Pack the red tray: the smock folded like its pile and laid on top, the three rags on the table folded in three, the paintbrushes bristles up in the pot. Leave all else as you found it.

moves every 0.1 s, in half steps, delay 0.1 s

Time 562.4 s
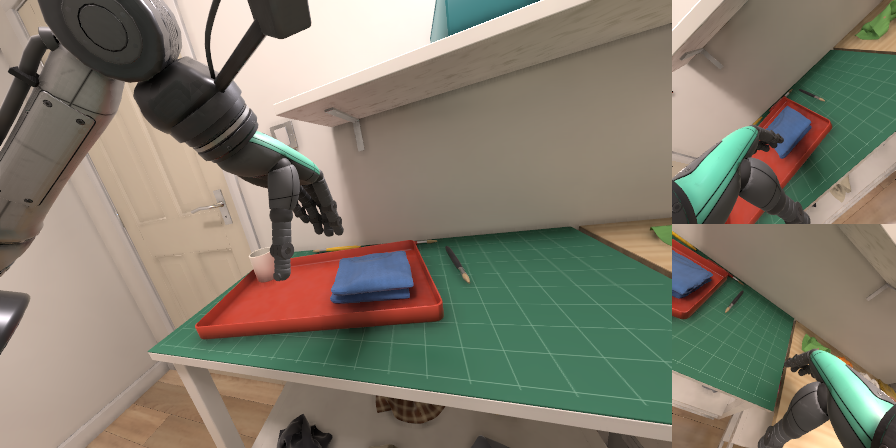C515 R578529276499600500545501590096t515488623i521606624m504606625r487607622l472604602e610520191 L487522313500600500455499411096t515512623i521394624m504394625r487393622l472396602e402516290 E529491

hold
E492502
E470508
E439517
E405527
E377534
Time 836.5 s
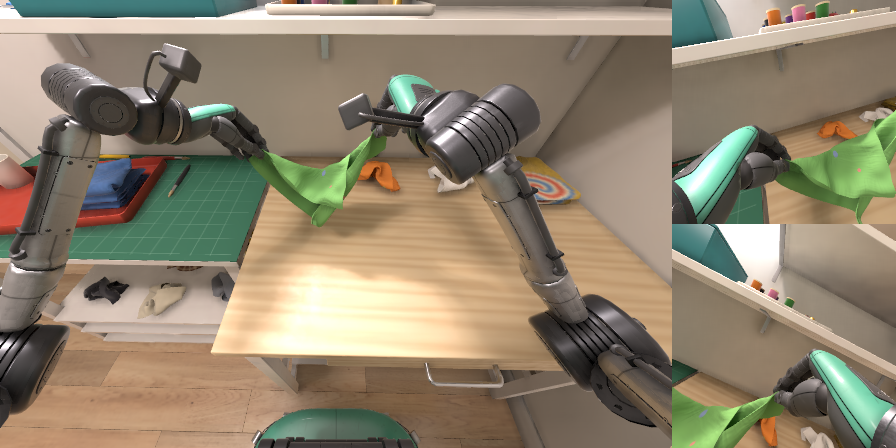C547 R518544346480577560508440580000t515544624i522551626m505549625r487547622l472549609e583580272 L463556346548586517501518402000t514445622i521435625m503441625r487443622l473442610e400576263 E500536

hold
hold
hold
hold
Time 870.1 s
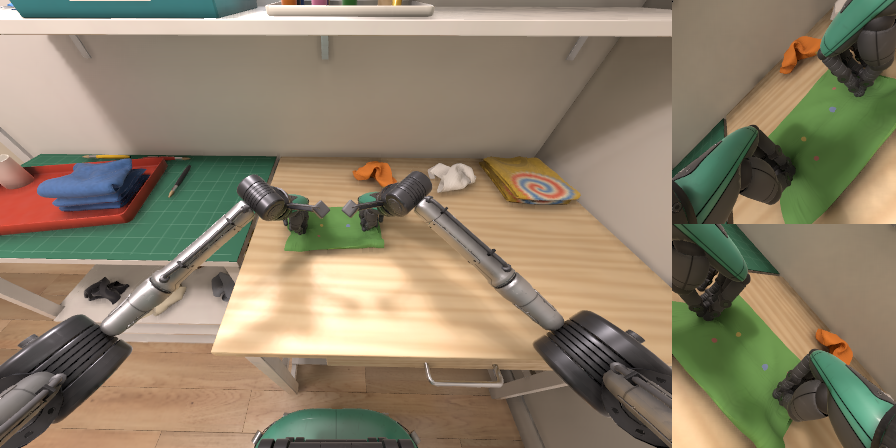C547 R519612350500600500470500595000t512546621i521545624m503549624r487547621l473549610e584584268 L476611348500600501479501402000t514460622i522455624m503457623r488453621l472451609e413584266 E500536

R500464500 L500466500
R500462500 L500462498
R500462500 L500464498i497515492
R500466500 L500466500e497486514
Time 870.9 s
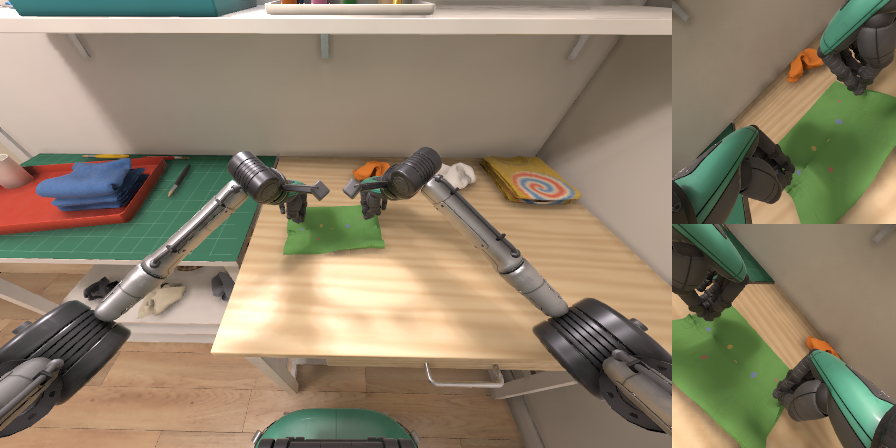C547 R520600350500600500470500595000t512547621i520547624m503550625r487550621l473552609e584581271 L476600348500600501479500402000t514458621i521452625m504455623r488451621l473448609e413580269 E500536

R498500502t503502499i501499500m500498500 L500500502t503485493i499511495m500501499
R499500512t503498500i502502501m500501500r500503500l499502500 L499500512498498500500t502491496i500505497m500498500r500497500l500497500
R499500524498500500500t501494501i501505501m500503500r500504500l500503500 L497500524t501499500i499497500m500493502r500495500l500496500
R500502532t501486502i502512501m500510501r500508500l500508500 L496502530498498500500t499513503i499486502m499485503r500490500l500489500
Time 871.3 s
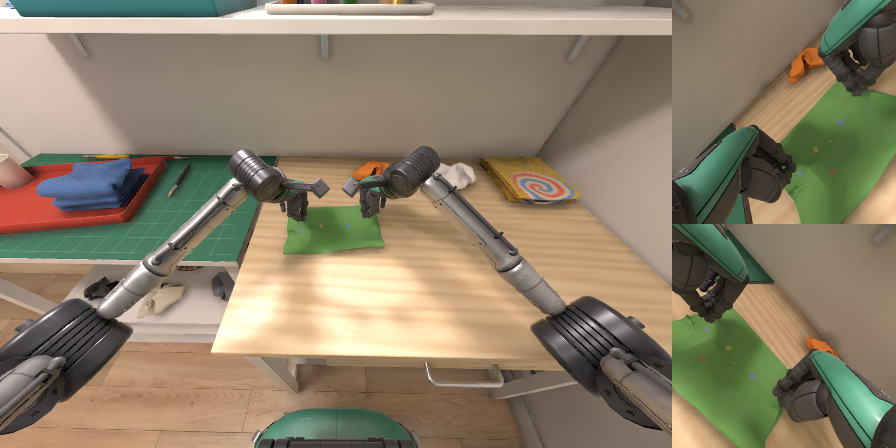C547 R519601352500600499470501595000t512544622i522549625m503552625r487553621l472555609e583580272 L476601350500600500480500402000t515457621i523450625m504451624r488447621l472445609e414580270 E500536

R500502534t501492502i500505501m500505501r500503500l500503500 L496502532500498500500t499509503i500491502m499491502r500495500l500495500
R500502532t501491501i500509500m500507500r500506500l500506500 L494500532500496500500t500512502i500488501m500490501r500492500l500494500
R500500530498500500500t501497501m501503500r500503500l500503500 L496502530t500503501i499496500m501497500r500497500
R500506530t501493500i499512500m501508499r500508500l501507500 L495504528500498500500t501507501i499492500m501492500r500492500l500493500
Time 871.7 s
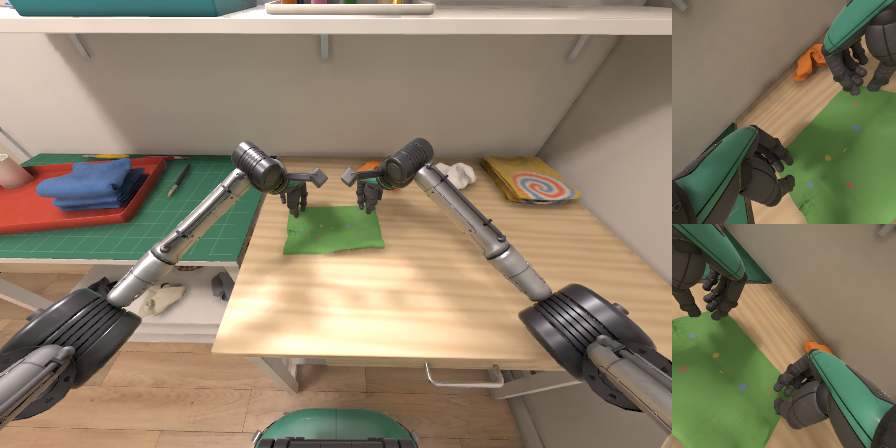C547 R519601358500600498470502595010t513534623i523558626m503559626r487559621l472561610e580579275 L474601356500600499482499402015t514468624i523439626m503439626r488439621l472438609e415579272 E500536

R498508530t501489501i499513500m500511500r500512500l501508500 L495508528t501510501i499490500m500490500r500490500l501491500
R499512528m500510500l501508500 L495512528l500491500
R499510528i499505499l499508500 L497512528t500505500i499496499
R499512528 L497512526500500500500
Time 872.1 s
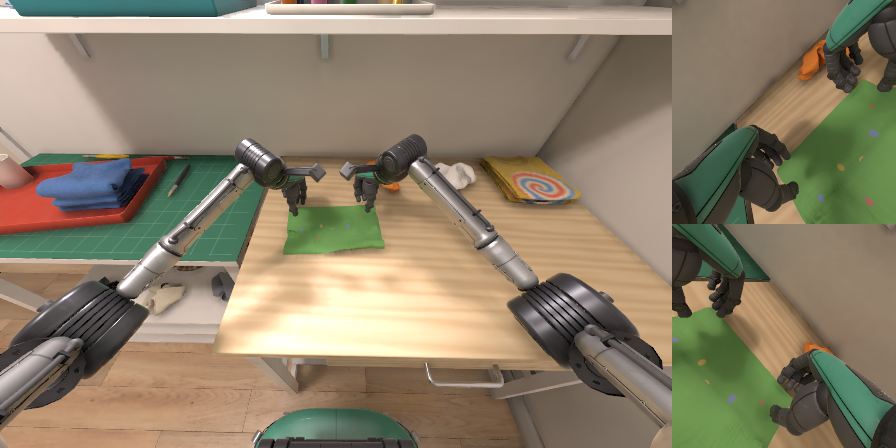C547 R518603365500600497469502595033t514523624i522571626m503571626r487571621l473570610e576577278 L473603362500600499482499402034t515478625i521429626m504429626r488429621l473428610e418578275 E500536

R499512526 L497512524
R499508516 L497508516
L498502506
hold
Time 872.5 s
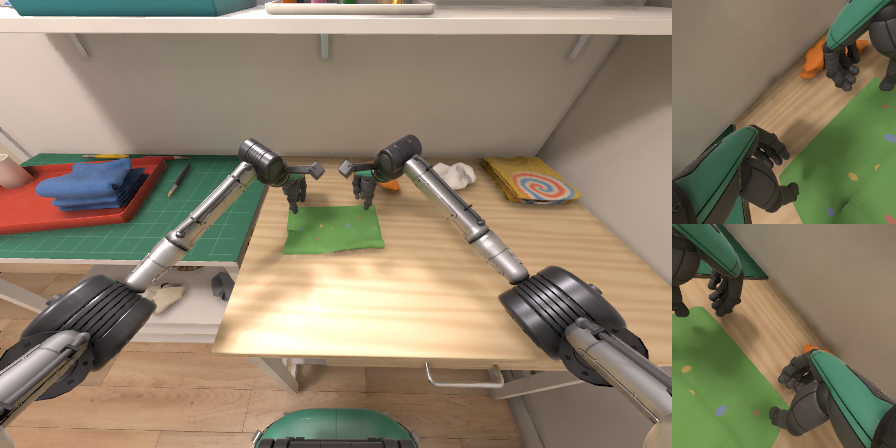C547 R518605369500600497469502595035t514522625i521572625m504572626r487572621l472574610e574576280 L472605366500600498482498402035t515478624i521429625m504429626r488428621l472427610e420577276 E500536

hold
R502514500502500500500 L500514504502500500500
R500526502504500500500 L500526508504500500500
R500528500 L500528506
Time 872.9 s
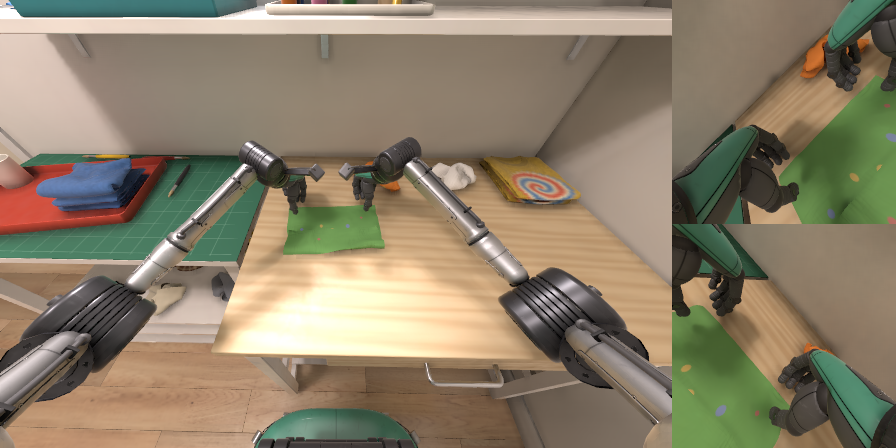C547 R518607369500600498469502595035t514522625i521572625m504572626r487572621l472574610e574576280 L472607367500600499482499402035t515478624i521429625m504429626r488428621l472427610e420577276 E500536

R500520500 L500520502
R500516500 L500516500
R500514500 L500514500
hold
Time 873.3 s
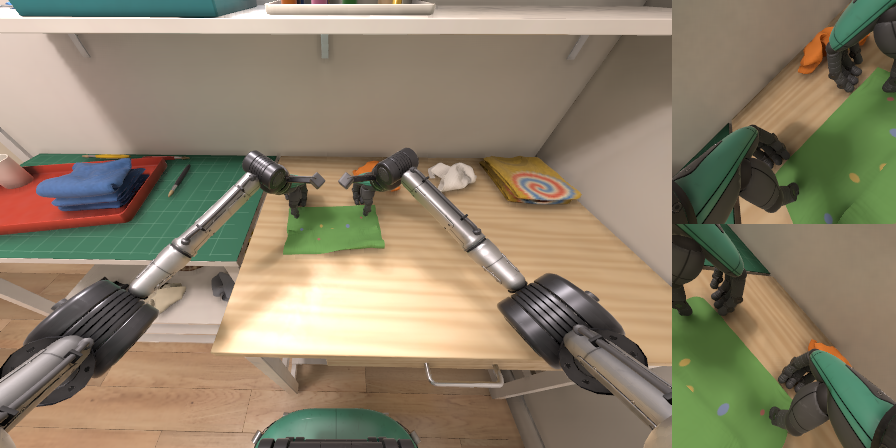C547 R518611370500600500469500595035t514522625i521572625m504572626r487572621l472574610e573578279 L473611368500600500482500402035t514478624i521429625m504429626r488428621l472427610e421578276 E500536

hold
Rt501500500 L500510500t501500500m501500499
hold
R500506500
R500508500
hold
Rt502499500 Lt502500500
hold
Lt503500501
Li501500500
R500508500t501502500i500498500m500496499r500498500l500498500 Lt502498500i500502500m500502500r500502500l500502500
Rt501504500i500495500m500494499r500496500l500496500 Lt501495500i500504500m500504500r500505500l500505500
